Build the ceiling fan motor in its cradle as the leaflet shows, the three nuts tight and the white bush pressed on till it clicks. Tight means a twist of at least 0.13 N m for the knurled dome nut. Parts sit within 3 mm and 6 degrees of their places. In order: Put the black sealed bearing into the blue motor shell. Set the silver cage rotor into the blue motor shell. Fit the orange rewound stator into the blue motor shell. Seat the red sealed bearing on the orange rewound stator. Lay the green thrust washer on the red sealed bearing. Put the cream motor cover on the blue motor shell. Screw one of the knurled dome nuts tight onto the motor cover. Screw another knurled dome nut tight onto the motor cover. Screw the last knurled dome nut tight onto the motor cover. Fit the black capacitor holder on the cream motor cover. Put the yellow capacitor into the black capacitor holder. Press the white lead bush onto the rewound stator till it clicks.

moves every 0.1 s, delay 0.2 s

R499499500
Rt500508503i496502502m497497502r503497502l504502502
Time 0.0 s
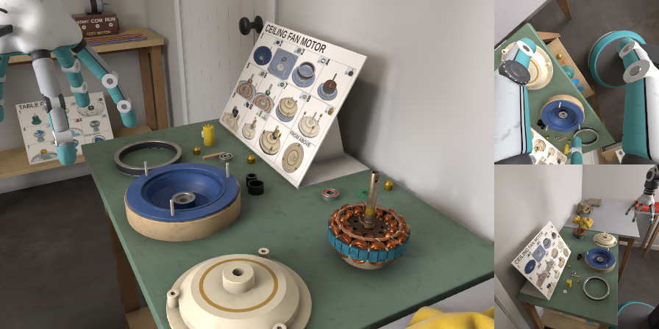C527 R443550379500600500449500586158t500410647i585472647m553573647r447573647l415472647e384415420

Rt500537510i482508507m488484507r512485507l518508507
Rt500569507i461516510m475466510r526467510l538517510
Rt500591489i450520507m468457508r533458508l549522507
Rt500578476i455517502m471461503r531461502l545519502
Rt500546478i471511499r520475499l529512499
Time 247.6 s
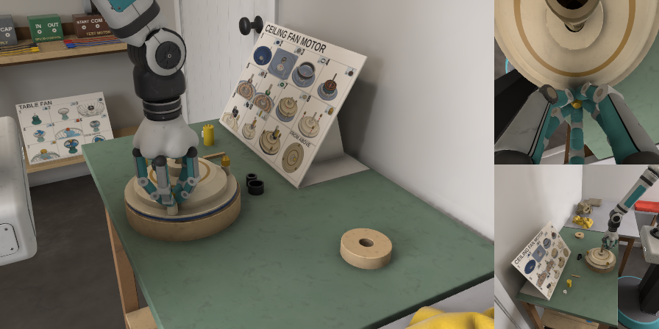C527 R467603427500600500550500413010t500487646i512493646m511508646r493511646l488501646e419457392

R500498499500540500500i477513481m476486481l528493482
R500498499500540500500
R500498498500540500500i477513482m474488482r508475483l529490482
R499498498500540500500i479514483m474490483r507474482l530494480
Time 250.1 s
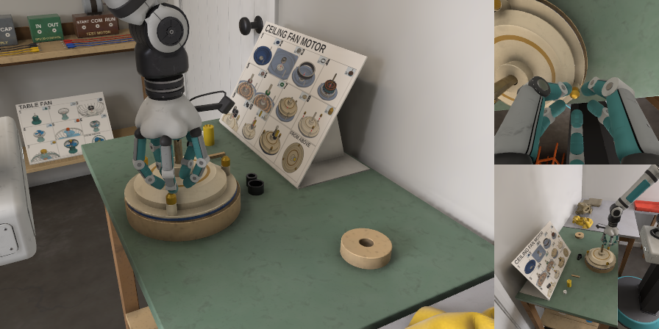C527 R470594427500600500452500412035t500474647i524492646m515520646r485521647l476492647e414456388

R522495503500454500500t500492500r494507500l491497500
R522496505500454500500
R521497506500454500500
R520498508500454500500i501500500
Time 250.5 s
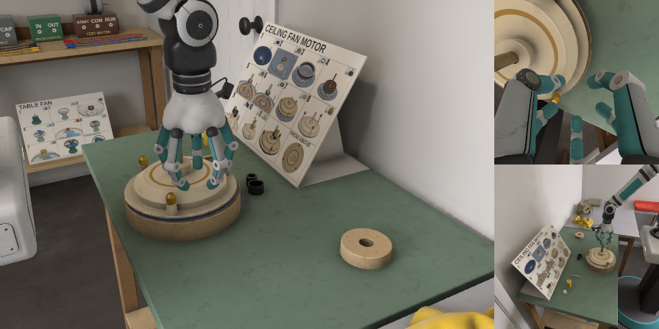C527 R480593428500600500519500402061t500461647i536488647m523531646r478531647l464488647e420457390

R520499510501454500500
R519499511501454500500
R519499512501454499500
R518500514500454499500
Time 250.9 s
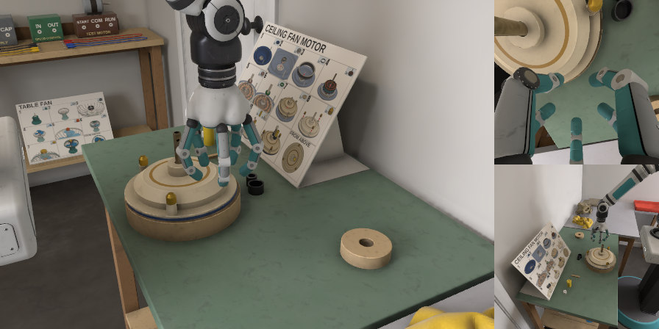C527 R489592432499600500578501437065t500459647i538487647m524533646r476533647l461487647e426459394

R516501515500454500500
R515502515501454500500
R516503515501455500500
R515505515500455500500
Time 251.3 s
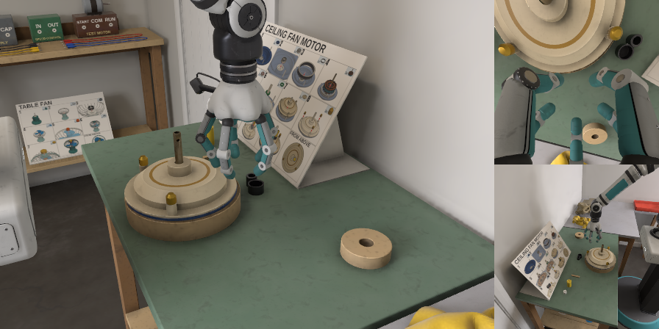C527 R497592439499600500600501503066t500459647i539488647m524533646r476533647l461487647e433462398

R513507515500454500500
R512508516501454500500
R511508517501454500500
R510508517501454499500
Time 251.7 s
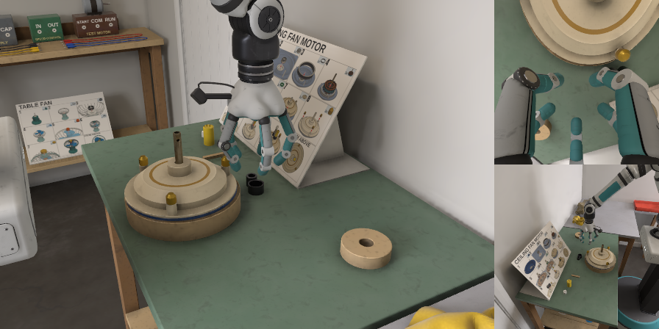C527 R503594445499600500581501559066t500459647i539488647m524533646r476533647l461487647e439467403

R510509517501454499500
R509510517501454500500
R509511517501454500500
R509511517501456499500
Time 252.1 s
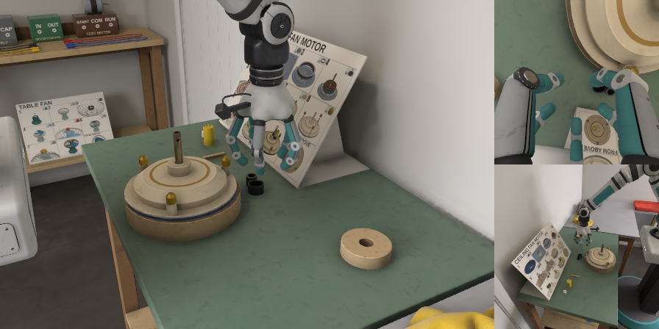C527 R509599454499600500515500599066t500459647i539488647m524533646r476533647l461487647e444472409

R509510516501458499500
R506506511500470500500
R502502504500487500500
hold
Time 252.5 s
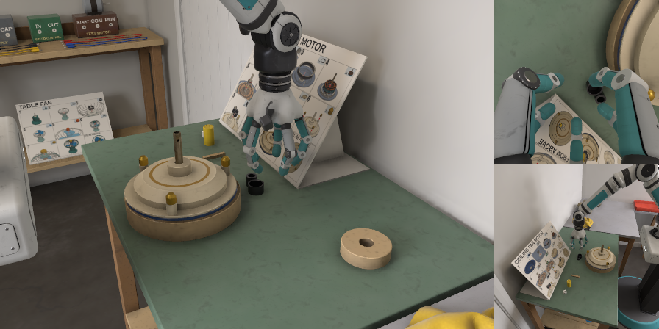C527 R512604461499600500457500590066t500459647i539488647m524533646r476533647l461487647e449478414

hold
hold
R499501499
R499513499
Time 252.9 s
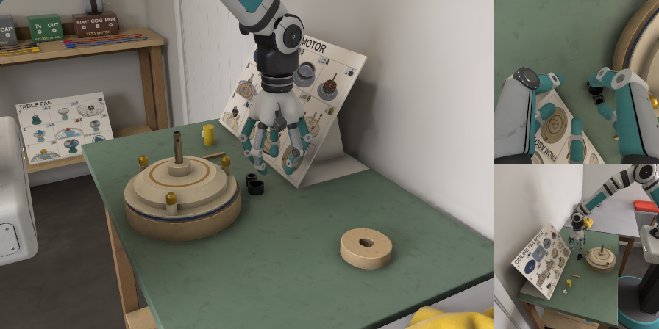C527 R513605463499600500440500580066t500459647i539488647m524533646r476533647l461487647e450479415

R499526499500501499500
R499528499
R499522498
R501514497
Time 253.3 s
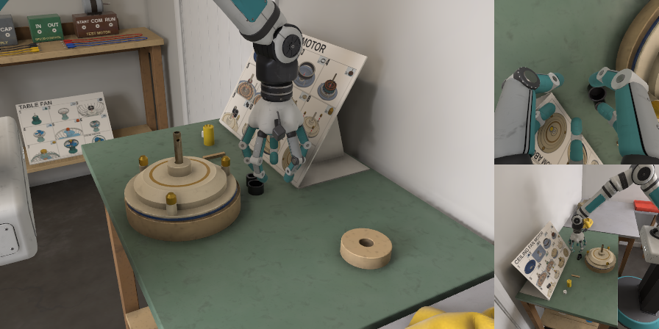C527 R513609463499600500441500580066t500459647i539488647m524533646r476533647l461487647e452481417

R503508496
R504503494
R507500492
R508499491
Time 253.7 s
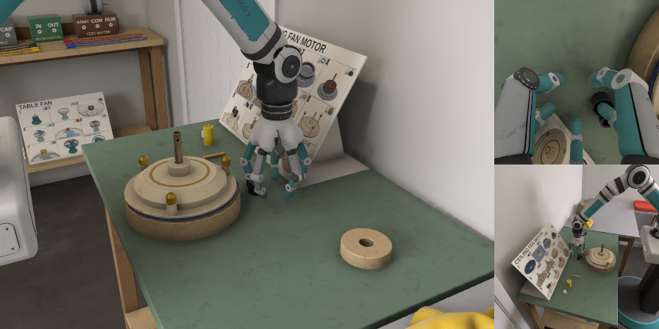C527 R514618463500600500441500581066t500459647i539488647m524533646r476533647l461487647e455485419

R508499490
R508499490
R507499491
R507499491
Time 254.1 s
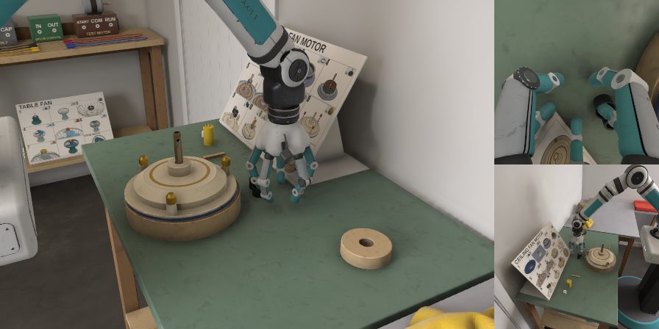C527 R517619459500600500441500581066t500459647i539488647m524533646r476533647l461487647e457485417

R508499490
R508499490
R507499491
R507499491
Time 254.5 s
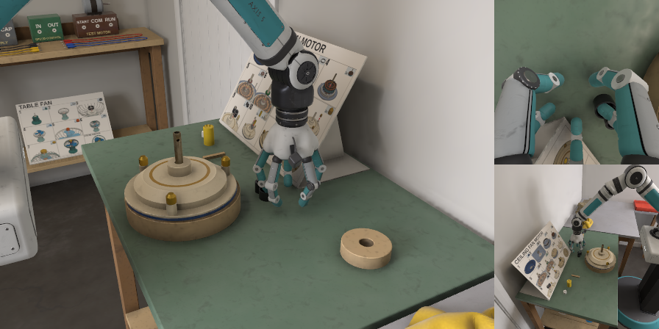C527 R520619456500600500441500581066t500459647i539488647m524533646r476533647l461487647e458486416

R507499491
R508499491
R508499491
R506497493
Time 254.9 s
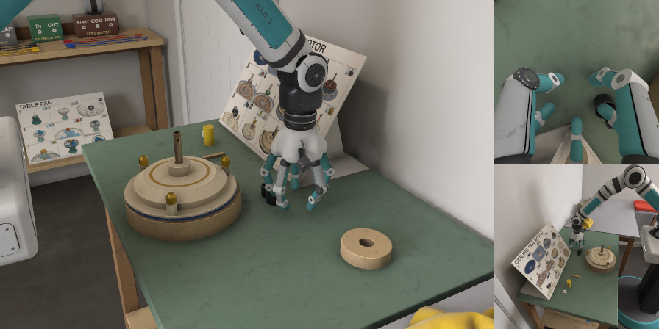C527 R524619452500600500441500581066t500459647i539488647m524533646r476533647l461487647e460487414

R504493495
R502485497
R500479498
R500474498
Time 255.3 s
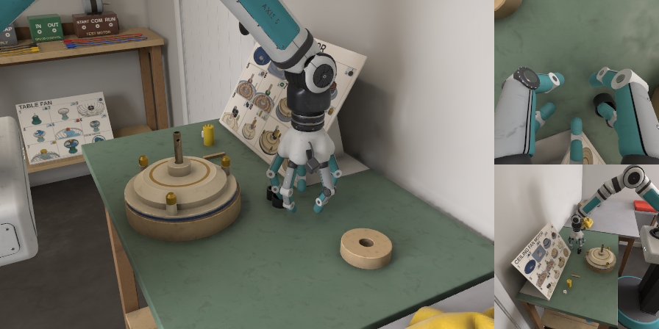C527 R527618450500600500441500581066t500459647i539488647m524533646r476533647l461487647e461487412

R500474498
R500483498
hold
hold
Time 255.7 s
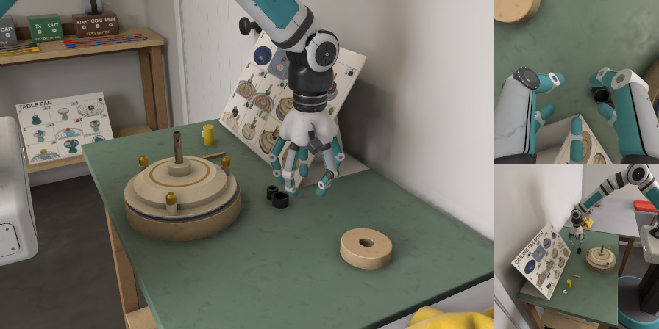C527 R527608449500600500441500581066t500459647i539488647m524533646r476533647l461487647e457482410

hold
R487496504501497500500
R475494508501494500500
R474494509500494500500
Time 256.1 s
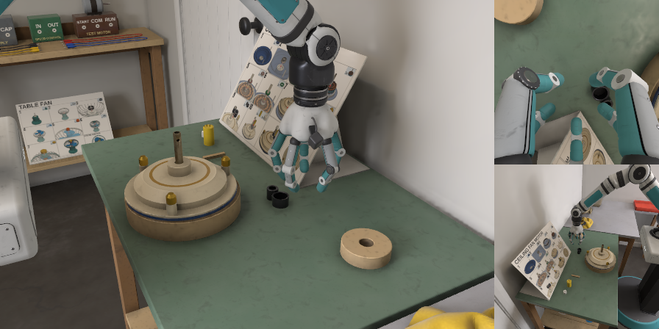C527 R527606449500600500441500581066t500459647i539488647m524533646r476533647l461487647e457481410

R480496506500495500500
R489498503
hold
hold
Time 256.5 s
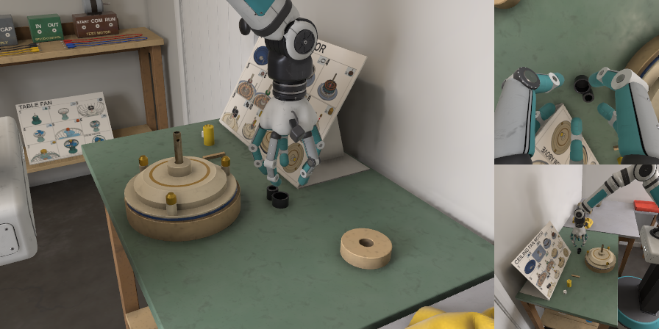C527 R518605453500600500435500576066t500459647i539488647m524533646r476533647l461487647e451477410

hold
R497513500500507500500
R495527501500513500500
R496530501500510500500
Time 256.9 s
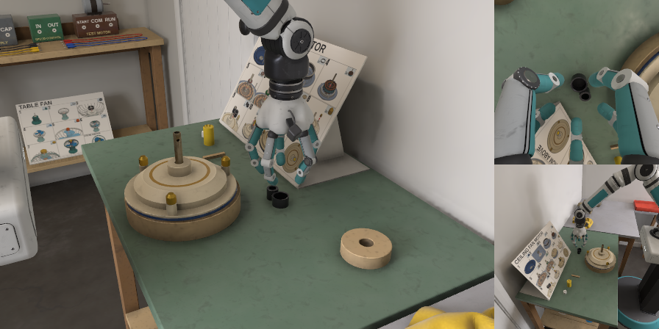C527 R517605453500600500434500575066t500459647i539488647m524533646r476533647l461487647e451477410

R498525500500505500500
R499519499
R500514499
R499507499
